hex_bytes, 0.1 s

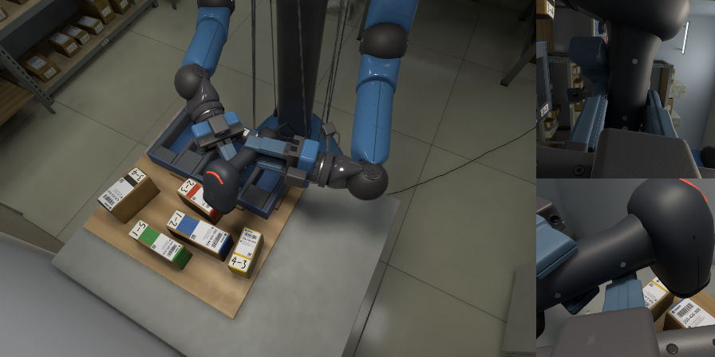R -79 547 298, 45 26 -86, -87 -11 -49, 0. L -49 514 331, -96 -4 29, 8 -99 10, 36. Base. Camera 1604, -3 89 46, 100 4 0

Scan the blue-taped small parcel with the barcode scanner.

800800800800800800FFF800800800800800800FFF800800800
